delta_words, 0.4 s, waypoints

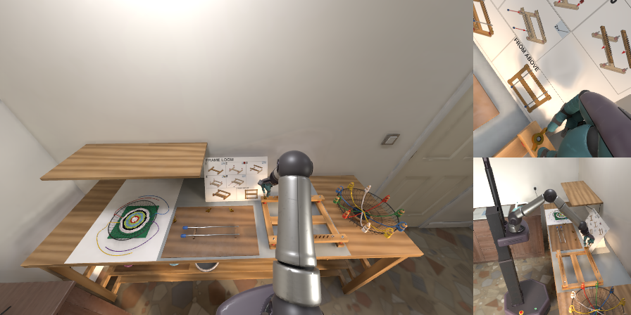R 184 782 656, 8 98 -17, -38 19 91, 13, tips 15 27 125, 15 67 126, 7 44 75, -10 40 66, -21 39 60. Base. Camera 889, 0 60 80, 100 0 0

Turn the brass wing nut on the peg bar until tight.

R right 2 down 22 ccw 29 tipleft 1 close 1t500501500i499500500m500500500r500500499l500500500 B500500500
